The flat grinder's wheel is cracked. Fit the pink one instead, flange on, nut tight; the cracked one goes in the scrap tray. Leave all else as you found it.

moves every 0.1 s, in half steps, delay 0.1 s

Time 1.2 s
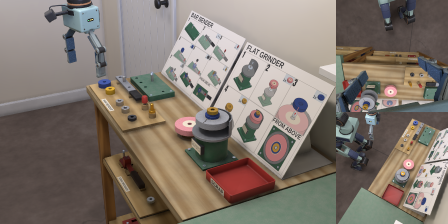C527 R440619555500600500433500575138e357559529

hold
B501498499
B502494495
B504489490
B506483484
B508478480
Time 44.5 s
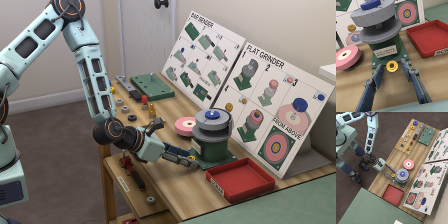C527 R512688546576554535541500409052e428578562

hold
R500502500500500500470
hold
hold
R499502502
hold
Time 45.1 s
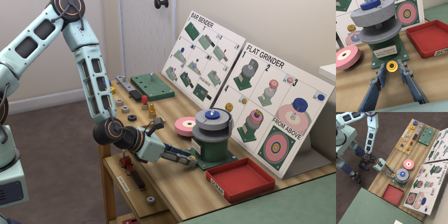C527 R512688545577554534541500409032e428579563

hold
R499498502
R492484497498502506500
R486468491496506511500
R483466488494512519500
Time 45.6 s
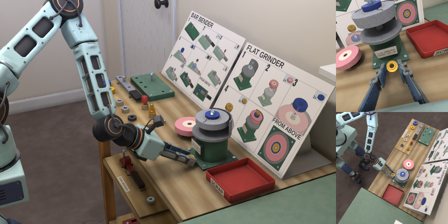C527 R510685545575558532539500408032e425572560

R484472486492520525500
R485480487491522527500
R489486488491524527500
R491488489493524527500
R489488488495524528500
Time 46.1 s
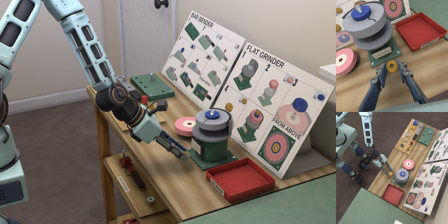C527 R506680541563577513519500402032e417552548

R490490486497524528500
R492490487497524528500
R496492488499524529500
R497494491501524530500
R499496491503524530500e550492426
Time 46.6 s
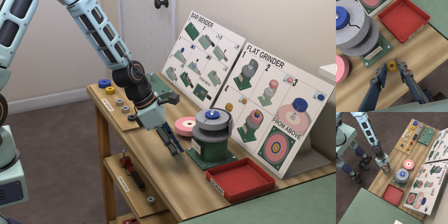C527 R504677538541591498496500400032e426542526

R496498492503524528500e543502447
R495502496506524527500
R497502495508524528500
R499502496508524528500
R500504494510524528500
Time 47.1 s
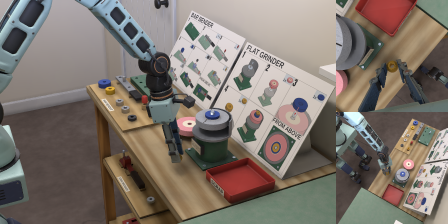C527 R504677536515599496473500404032e438545515

R499506496510524528500
R500506494510522527500
R498506493513522525500
R498506493515524524500
R500506494515524524500
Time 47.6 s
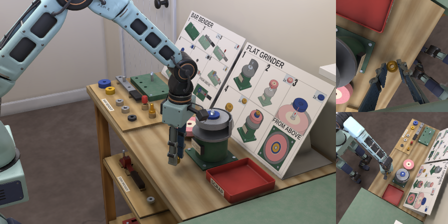C527 R503679535490599506452500412032e449551507

R500506494515524524500
R500506494515524524500
R498508493518524523500
R498508493518526521500
R498508493521526520500
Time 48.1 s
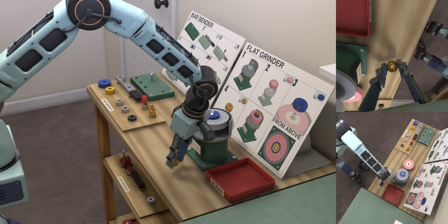C527 R503681533472592525433500426032e458560497

R498508493521524520500e523530461
R498508493521524520500
R496508494522524518500
R494508494524524516500
R496510492525524515500
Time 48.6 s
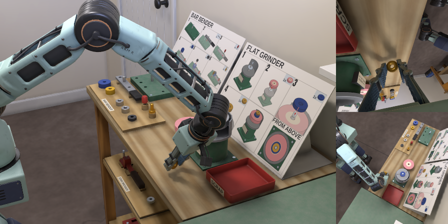C527 R502683531465579551418500443032e463568485

R496510494525524515500
R496508494522520511500
R497504495516514508500
R499502497509508505500
R498502499
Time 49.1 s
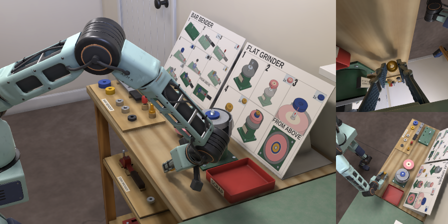C527 R501685530468565569410500457032e465574474

hold
hold
R500506500
R500512500502500501500
R500516500
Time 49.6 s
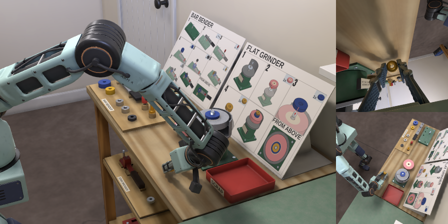C527 R501686530468565569410500457032e466575474

R500514500502500501500
R500508500
hold
hold
R501504498498500499516
hold
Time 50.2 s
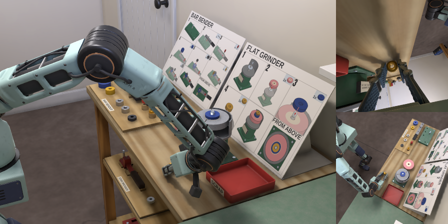C527 R501688530467564570410500457032e467577473

R500502500
R500500500500500500500
hold
R500500500
R499500502494500498500
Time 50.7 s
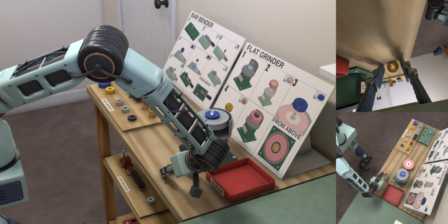C527 R501688530467564569410500457048e467577473

R499496504484500492500
R497494503475500487500
R496494505471500486500
R498496506468500487500
R497494508468500487500
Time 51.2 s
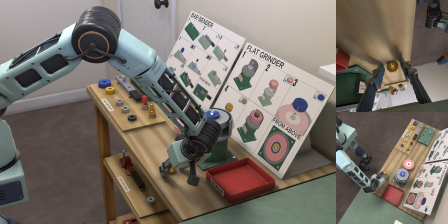C527 R501687531474579555409500458048e461564484

R496494507469500485500
R496494507467500485500
R496496507467500485500
R497498508469500485500
R497498508468500487500
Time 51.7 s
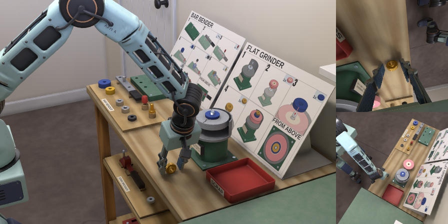C527 R500686533487595530409500458048e451553500

R496498507466500487500e461482584
R496500507467498485500
R495500509467498485500
R497500508467500485500
R497502508467500485500
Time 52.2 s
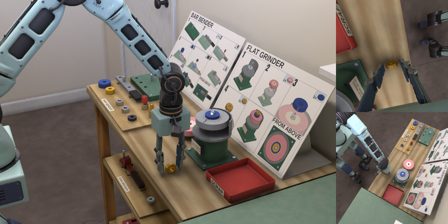C527 R499685535500600500410500457048e441550522

R496504507466500487500
R496504507466500487500
R496504507467500485500
R496504505469500485500
R496504505467500485500
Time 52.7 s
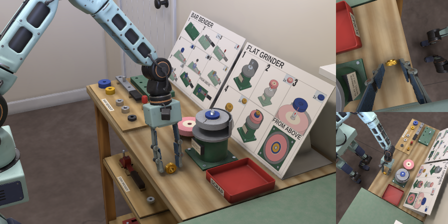C527 R498686537514595471410500457048e430556544

R496506505467500485500
R496506505467500485500
R499506504466500487500e456564574
R499506504468500487500
R496506505475500487500
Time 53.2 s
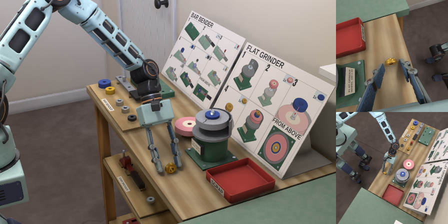C527 R497687538526579444409500457048e418571563

R497504501482500490500
hold
hold
hold
R501500496
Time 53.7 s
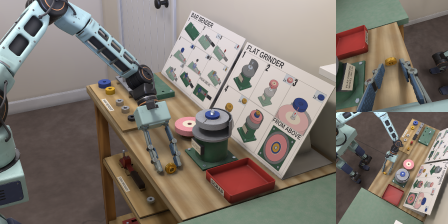C527 R497687539530571436409500458048e415576567

R503498492
R504496493
R503496497
hold
R501500498
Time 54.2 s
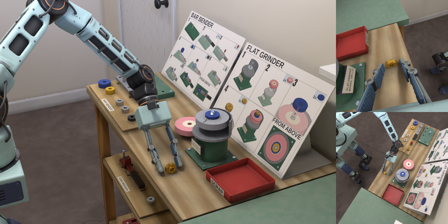C527 R498687537530571436409500458048e416576567

R500500500500500500474
R500500500
hold
hold
hold
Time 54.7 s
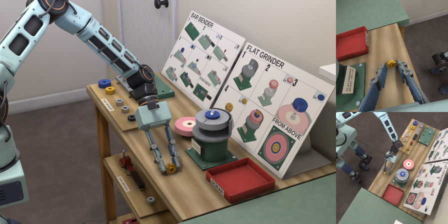C527 R498687537530571436409500458032e416576567

hold
R500498500
R500490500509500505500
R501480498518500508500
R501482496527500513500
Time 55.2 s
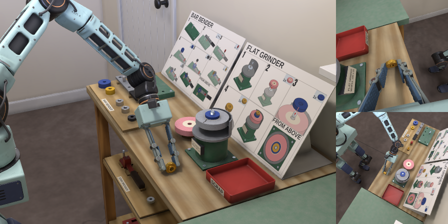C527 R498685537528576441409500458032e417570563

R501488496531500515500
R501490496533500515500
R501492498533500515500
R503494497533500515500
R503494497533500515500
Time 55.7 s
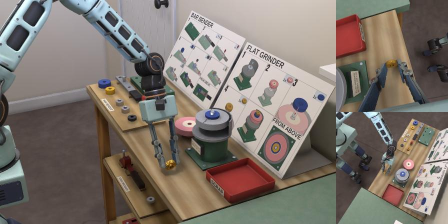C527 R498683536516593467410500457032e428554543

R504494495535500516500
R501496496535500516500
R502498494534500518500
R504498495534500518500
R504498495535500516500e539498427
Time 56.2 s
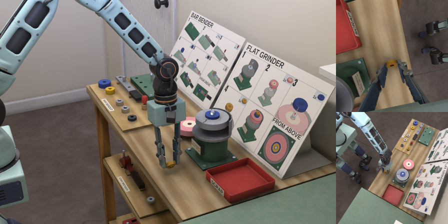C527 R499682535501600498410500457032e440548520

R502500494535500516500
R502502494535500516500
R502504494533500515500
R502504494533500515500
R504504495535500516500
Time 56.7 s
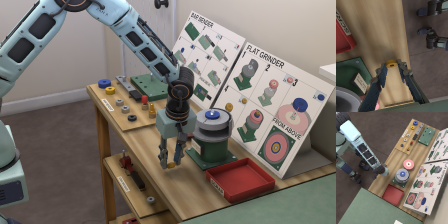C527 R499682534486595529410500457032e450552502

R504506495535500516500
R502508494535502516500
R502510494535502516500
R503510492533500515500
R502508494527500513500
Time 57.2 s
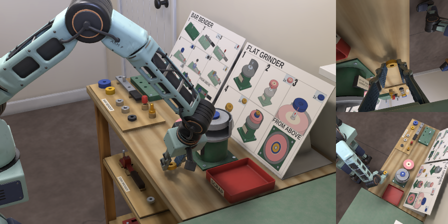C527 R500684532473578557410500457032e461564484

R501504498520500509500
R499502497511500504500
hold
R500500500
hold
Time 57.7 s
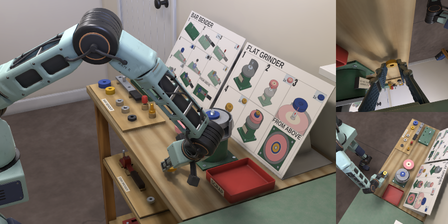C527 R500685532470571564409501457032e464569479

hold
R500506500
R500514500
R500516500
R500514500
R500508500
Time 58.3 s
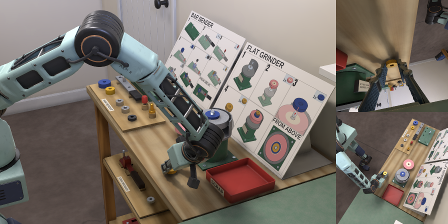C527 R500688532470571564410500457032e465571479

hold
hold
R500506500500500500516
hold
hold
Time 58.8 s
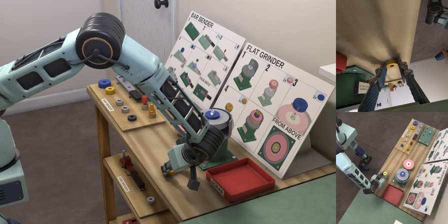C527 R501688532470570565410500457043e465572479

hold
R500488500498500499500
R500462500496498499500
R499444502491490497500
R499442504487478494500
